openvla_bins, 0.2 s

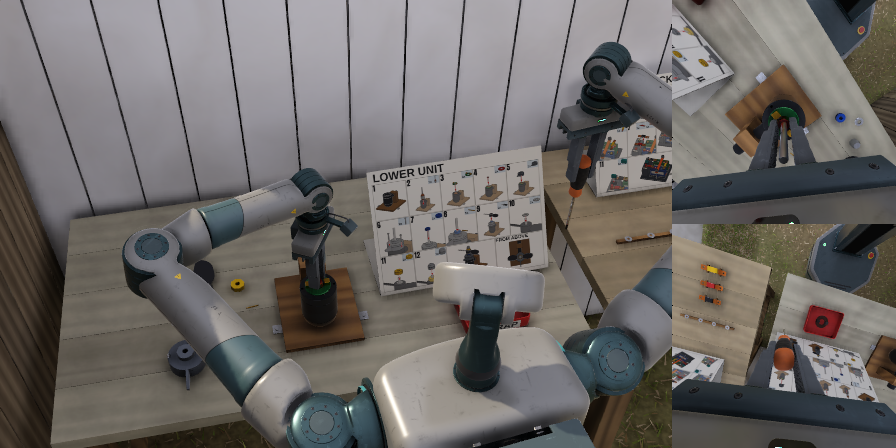R 506 -107 1637, 2 71 70, -95 23 -21, 29. L -42 119 1722, 3 71 71, -34 67 -66, 20. Camera 2287, -3 -71 -70

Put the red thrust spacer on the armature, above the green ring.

107 131 125 128 128 128 0 128 127 128 128 128 128 66
